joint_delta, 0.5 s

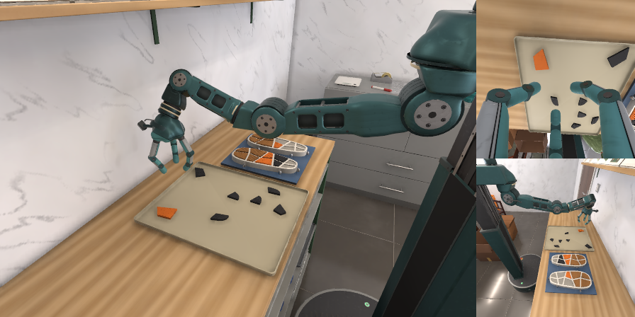R joints 16 71 41 35 -92 130, 681 -99 165, -8 4 -100, -72 -70 3, 56, tips 0 -37 152, 32 18 153, -32 18 152. Torso joints 601. Base. Camera 416 602 622, 9 -85 -51, -99 -11 1

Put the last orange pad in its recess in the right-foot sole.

R445523463476568490501t500500500i500500500m500500500 B500500500
